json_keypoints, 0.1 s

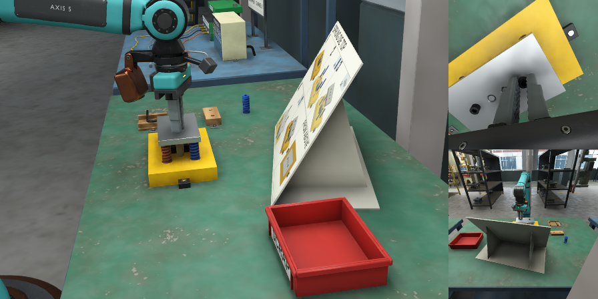R 533 -278 100, 0 0 -100, -69 -73 0, 11. Camera 99 -1221 465, 46 80 -38, 85 -52 -6
{"arm": {"points": [533.5, -278.4, 219.9, 544.0, -267.3, 99.9, 522.9, -289.7, 99.9]}}

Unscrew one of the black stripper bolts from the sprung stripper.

{"arm": {"points": [533.8, -278.7, 219.6, 554.5, -269.4, 99.6, 512.6, -287.8, 99.7]}}
